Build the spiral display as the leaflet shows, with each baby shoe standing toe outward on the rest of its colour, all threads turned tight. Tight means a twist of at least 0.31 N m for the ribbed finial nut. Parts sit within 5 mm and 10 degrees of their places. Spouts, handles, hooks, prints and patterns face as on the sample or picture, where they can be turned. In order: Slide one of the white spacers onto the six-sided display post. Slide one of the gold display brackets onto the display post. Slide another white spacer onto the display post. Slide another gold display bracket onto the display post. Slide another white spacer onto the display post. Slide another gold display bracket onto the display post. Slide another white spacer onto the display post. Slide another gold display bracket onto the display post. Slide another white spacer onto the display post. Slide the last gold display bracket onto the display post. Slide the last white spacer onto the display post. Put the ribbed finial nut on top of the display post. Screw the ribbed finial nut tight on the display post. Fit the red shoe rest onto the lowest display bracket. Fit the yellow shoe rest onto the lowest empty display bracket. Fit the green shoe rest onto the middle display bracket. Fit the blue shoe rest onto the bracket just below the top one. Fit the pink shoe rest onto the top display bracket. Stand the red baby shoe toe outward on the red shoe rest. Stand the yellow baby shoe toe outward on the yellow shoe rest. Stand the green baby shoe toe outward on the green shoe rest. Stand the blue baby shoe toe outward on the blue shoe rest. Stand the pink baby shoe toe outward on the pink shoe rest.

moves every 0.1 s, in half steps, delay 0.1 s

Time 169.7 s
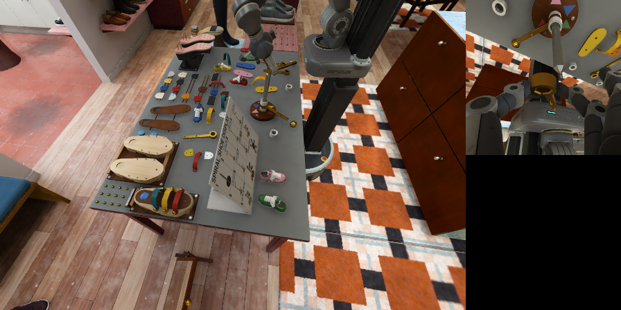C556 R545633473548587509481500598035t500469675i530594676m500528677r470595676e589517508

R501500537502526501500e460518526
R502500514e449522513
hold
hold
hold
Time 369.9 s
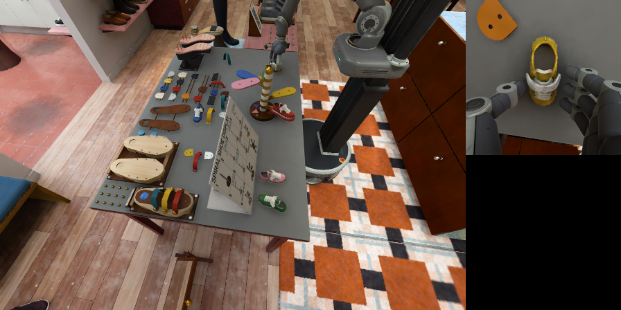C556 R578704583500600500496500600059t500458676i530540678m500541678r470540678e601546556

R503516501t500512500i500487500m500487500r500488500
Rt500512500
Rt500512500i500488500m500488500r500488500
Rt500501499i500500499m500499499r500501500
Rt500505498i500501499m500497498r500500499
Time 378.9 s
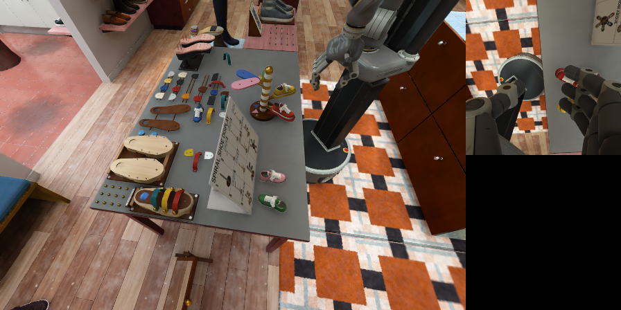C556 R594620421500600499404500528058t500458675i530540678m500540678r470540678e651510489

B536500499
B547500499
B554500500
B557500500
B554500500
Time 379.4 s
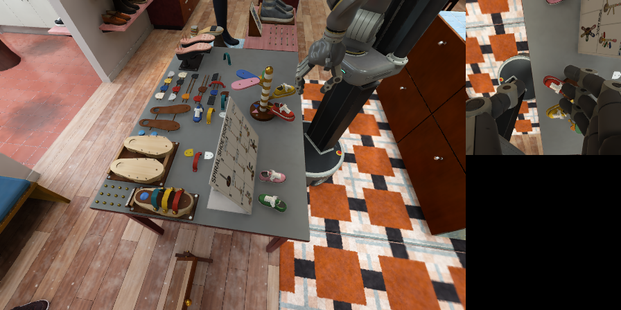C556 R572620412500600499404500528058t500458675i530540678m500540678r470540678e627510479

B547500500
B535500500
R512500499 B521500499
hold
hold
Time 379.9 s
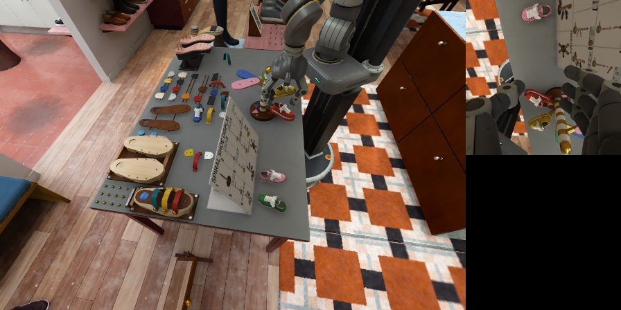C556 R546624401503600501404502529059t500458675i530540678m500540678r470540678e617509479

hold
hold
hold
hold
hold
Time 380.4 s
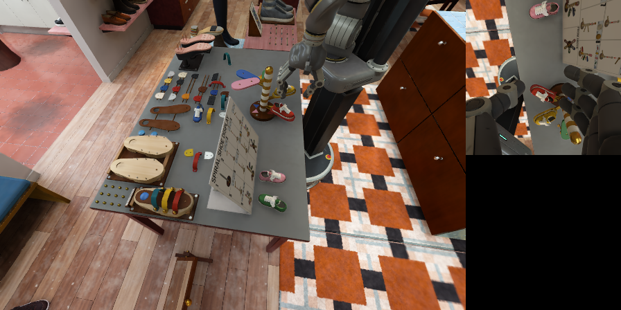C556 R553622404500600500404500528059t500458675i530540678m500540678r470540678e618509479

hold
hold
hold
R492526481500490500500
R498542464500478500500
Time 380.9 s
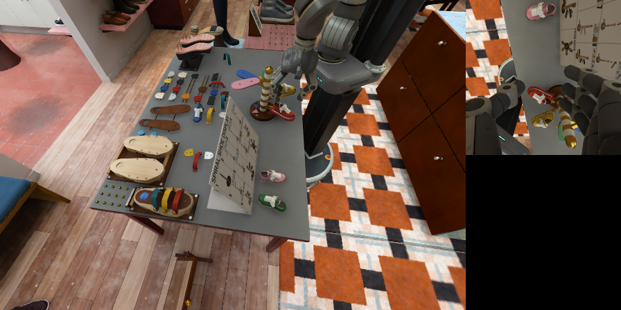C556 R553623404500600499403500525059t500458675i530540678m500540678r470540678e616509477

R496560441500468500500
R488576424500462500500
R488582420500460500500
R490580421498458502500
R490580421498458502500
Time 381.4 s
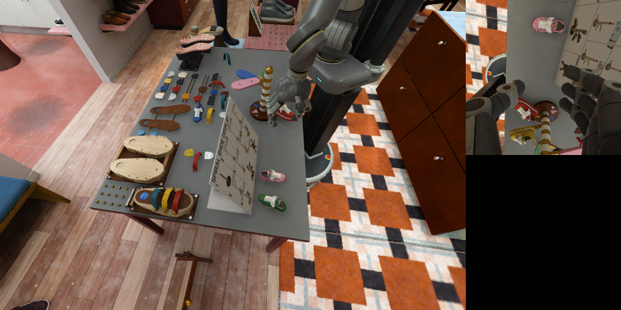C556 R550642384501600501401501490059t500458675i530540678m500540678r470540678e601516456

R490582421498458502500
R488582420498458500500
R490580421498458500500
R488580422498458502500
R488582422498458502500
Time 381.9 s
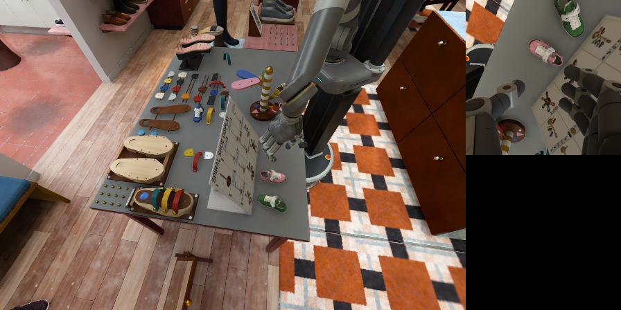C556 R546665362501600501413502451059t500458675i530540678m500540678r470540678e586533434

R488582422498458502500
R488580420496458502500
R490580421496458502500
R490578427498460502500
R492566439498466502500
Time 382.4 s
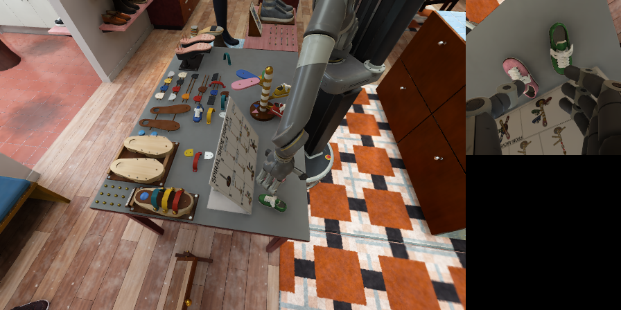C556 R542685342501600501436502423059t500458675i530540678m500540678r470540678e577558417

R495548455498476502500
R498522478498488502500
R502506496498496502500
hold
hold
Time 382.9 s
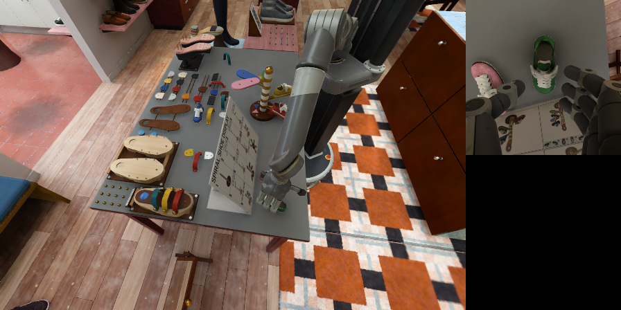C556 R541693334500600501449501414059t500458675i530540678m500540678r470540678e576567412

hold
hold
R504498502
hold
hold
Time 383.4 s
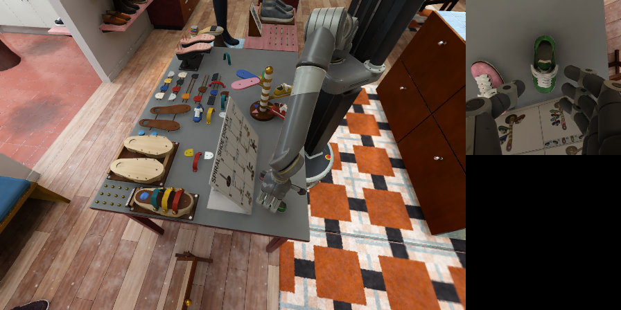C556 R541693333500600500449501414059t500458675i530540678m500540678r470540678e576567413

hold
R506524501500496500500
R506546499500494500500
R504552498500496502500
R504544502t500504501i500495500m500496500r500496501
R504532504t500511501i500487500m500488500r500489501
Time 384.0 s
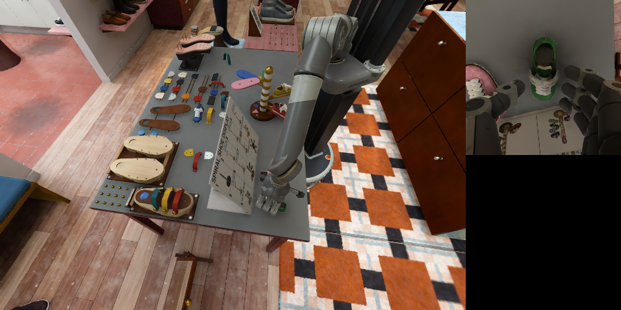C556 R541702333500600501451501413059t500458675i530540678m500540678r470540678e575574410

R502522502t500512500m500488500r500488500
R504512502t500512500i500489500m500488500r500488500
R506504503t500503499i500499499m500499499r500499499
Rt500506498i500499499m500497499r500499499
Rt500511496i500497498m500495498r500497498
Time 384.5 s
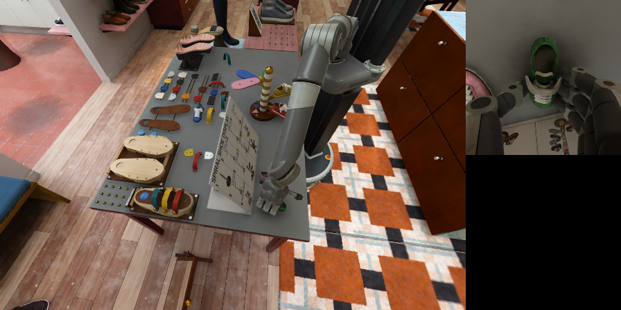C556 R541706333500600500451500413041t500467676i530529678m500531678r470530678e575576409

R504498504i500496499r500495499
R503476506t500511497i500494499m500492499r500494499
R502450516500502500500
R503432549500510500500
R504430581500516500500m500492498r500495499
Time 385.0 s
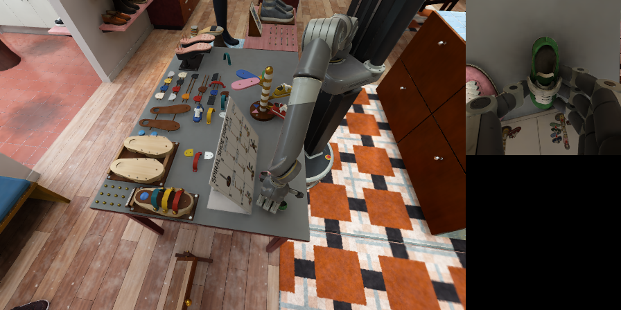C556 R541697338500600500448500414038t500469675i530527678m500530678r470528678e575565414

R502430597500518500500t500511498
R501432603500518500500
R501434603502520500500
R504436599502520498500
R504448581502516498500
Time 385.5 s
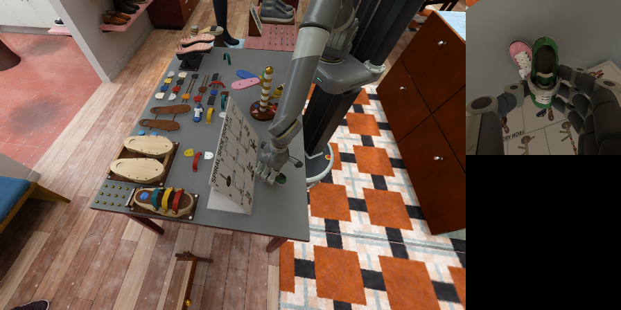C556 R540678365500600499434499425037t500469676i530527678m500530678r470528678e579539433

R502462561502512498500
R503480532
hold
R504502500502500500500
hold
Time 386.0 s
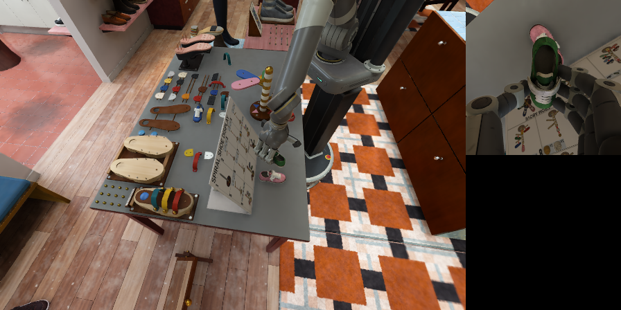C556 R540672373500600500430500429037t500469676i530527678m500530678r470528678e581533439

B499500499
B493500489
B482500473
R504498504 B473501461
B471501458
